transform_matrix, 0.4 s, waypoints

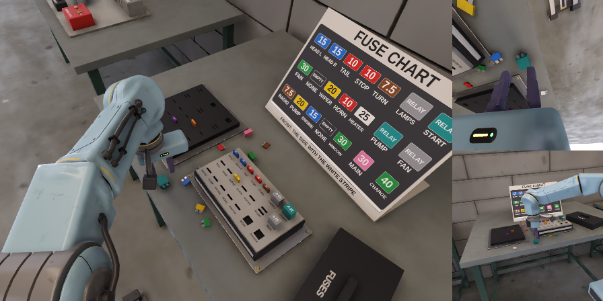R 340 453 52, -1 -6 -100, -99 16 0, 29. Base. Camera 253 67 585, 37 51 -78, 82 -57 2
matrix: -0.162 -0.987 -0.013 0.340 -0.985 0.162 -0.064 0.453 0.065 0.002 -0.998 0.052; gripper: 0.029
base: 0.000 0.000 0.000

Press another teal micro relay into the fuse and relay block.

matrix: -0.726 -0.687 0.028 0.343 -0.686 0.727 0.028 0.461 -0.039 0.001 -0.999 0.054
